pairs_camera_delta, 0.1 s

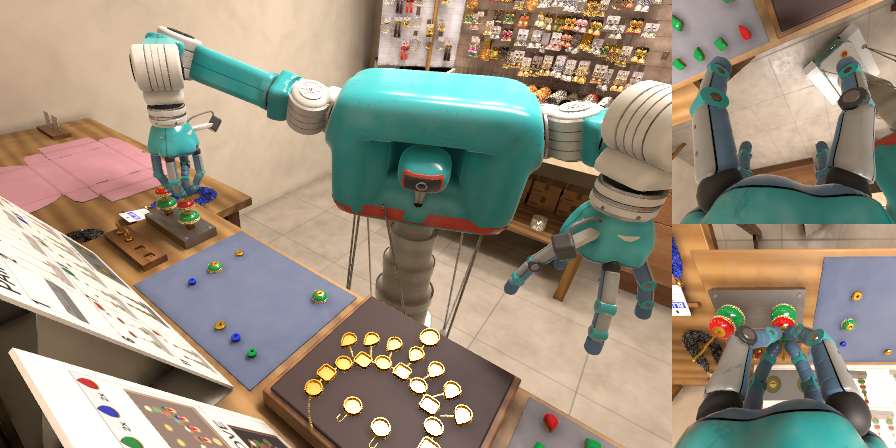R -286 -65 709, -3 85 52, 9 52 -85, 9, tips 0 -12 123, 10 0 124, 0 10 123, -11 0 124. L 291 90 460, -3 85 53, -97 -16 20, 126, tips 0 73 123, 73 0 123, 0 -73 123, -73 0 123. Base. Camera 431, 3 -85 -53

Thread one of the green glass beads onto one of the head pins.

R: position x=+0 y=+7 z=+4 rotation rx=-0.1 ry=+0.0 rz=+0.0 grip=-9 thumb thumb_x=+0 thumb_y=+6 thumb_z=-4 index index_x=-10 index_y=-2 index_z=-5 middle middle_x=-1 middle_y=-7 middle_z=-4 ring ring_x=+10 ring_y=-2 ring_z=-5 | L: position x=+0 y=+0 z=+0 | base forward=+0 left=+0 turn_left=+0.0
